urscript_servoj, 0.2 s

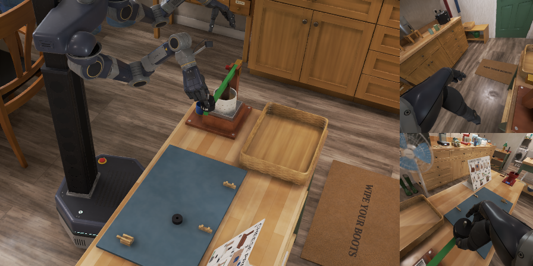R joints -54 57 42 100 -76 -97 65, 530 -161 275, 45 9 -89, 16 -99 -2, 40, tips 15 9 124, 15 84 125, 6 44 74, -10 41 66, -21 39 59. L joints 59 63 -44 103 43 -100 52, 524 349 292, 18 -27 -95, -82 -57 1, 96, tips 15 12 123, 21 -106 124, 4 -106 125, -13 -107 122, -28 -104 102. Torso joints 570. Base. Camera 695 -1633 1450, -9 73 -68, 99 15 3
servoj([-0.9425, 0.9941, 0.7253, 1.7454, -1.3179, -1.6862, 1.1312]) # right
rq_move(149) # right
set_thumb([0.015, 0.009, 0.124]) # right
set_index([0.015, 0.084, 0.125]) # right
set_middle([0.006, 0.044, 0.074]) # right
set_ring([-0.010, 0.041, 0.066]) # right
set_little([-0.021, 0.039, 0.059]) # right
servoj([1.0241, 1.0985, -0.7649, 1.7975, 0.7592, -1.7492, 0.9043]) # left
rq_move(0) # left
set_thumb([0.015, 0.012, 0.123]) # left
set_index([0.021, -0.106, 0.124]) # left
set_middle([0.004, -0.106, 0.125]) # left
set_ring([-0.013, -0.107, 0.122]) # left
set_little([-0.028, -0.104, 0.102]) # left
set_torso([0.570])
set_base([0.000, 0.000, 0.0000])

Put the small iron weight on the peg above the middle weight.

servoj([-0.9430, 1.0531, 0.7006, 1.7599, -1.3750, -1.7105, 1.0840]) # right
rq_move(161) # right
set_thumb([0.015, 0.011, 0.124]) # right
set_index([0.015, 0.082, 0.125]) # right
set_ring([-0.010, 0.040, 0.066]) # right
set_little([-0.021, 0.040, 0.059]) # right
servoj([1.0248, 1.0973, -0.7654, 1.7982, 0.7588, -1.7486, 0.9040]) # left
